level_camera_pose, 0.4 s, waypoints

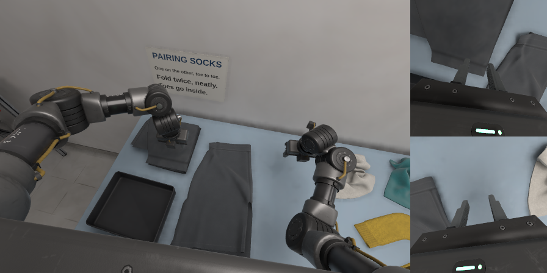R 359 674 396, 4 96 29, 99 0 -13, 44. L -117 658 436, 3 97 22, 99 0 -13, 38. Base. Head 8 54. Camera 1592, 0 81 59, 100 0 0
R590669349504596529599500487044 L471665359503597522599500487038 B500500500 E500500

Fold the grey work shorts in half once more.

R573667360502599516599500488041 L484663366502598520599500487036 E499500
